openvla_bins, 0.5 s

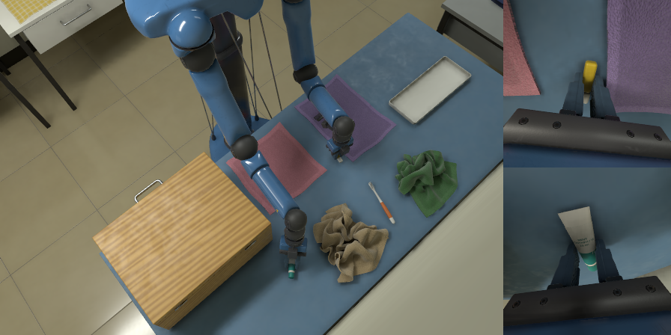R 149 356 1578, 0 80 60, 99 9 -12, 27. L 353 -54 1762, 7 43 90, 88 -44 14, 16. Base. Camera 2425, -7 -43 -90

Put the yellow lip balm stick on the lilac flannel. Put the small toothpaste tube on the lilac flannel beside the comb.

132 82 107 127 119 111 69 134 100 122 129 136 145 35 128 128 128
